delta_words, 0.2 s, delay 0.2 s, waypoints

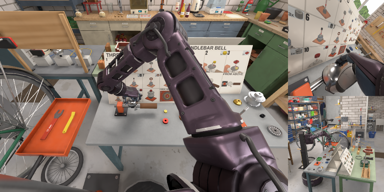R -63 453 387, 0 100 -1, 90 0 44, 53, tips 13 6 104, 20 72 105, 5 71 105, -9 34 55, -18 33 50. Base. Head -27 47. Camera 553, 0 73 68, 100 0 0

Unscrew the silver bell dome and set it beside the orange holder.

R right 0 ccw 5 close 16t500521498i499491500m500492499r500500497l501500498 B500500500
